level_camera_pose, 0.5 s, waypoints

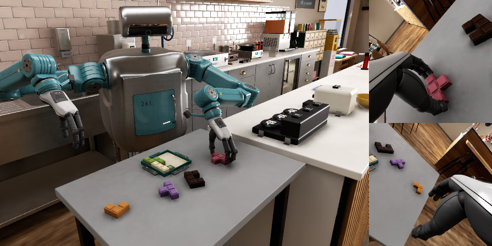R -329 298 698, 0 100 0, 71 0 -71, 78, tips 15 0 124, 21 93 125, 4 93 126. L 119 449 858, 0 100 0, -57 0 82, 67, tips 15 -6 124, 21 -87 125, 4 -88 125. Camera 470, -1 35 94, 100 2 0
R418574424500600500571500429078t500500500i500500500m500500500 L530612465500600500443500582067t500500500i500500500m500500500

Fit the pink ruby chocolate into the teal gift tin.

R418574424500600500571500429077 L529609464500600500443500582051t501490500i500507500m500505500
